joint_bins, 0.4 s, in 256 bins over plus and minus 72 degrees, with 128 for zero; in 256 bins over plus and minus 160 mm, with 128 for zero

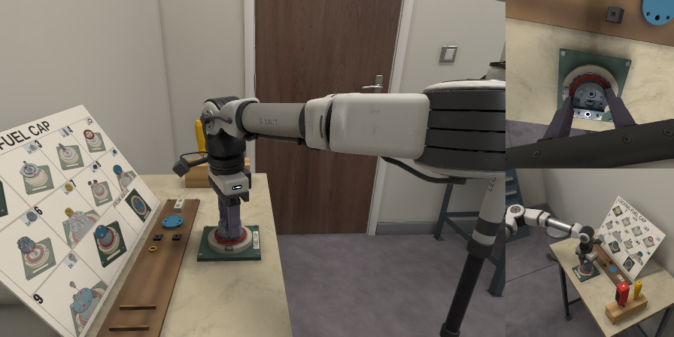R joints -51 100 96 97 81 84 -72, 765 30 49, -1 1 -100, 45 -89 -1, 48. Torso joints 622. Camera 681 565 385, 6 -93 -37, -100 -6 -1

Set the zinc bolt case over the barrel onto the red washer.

128 128 128 128 128 128 128 145 128
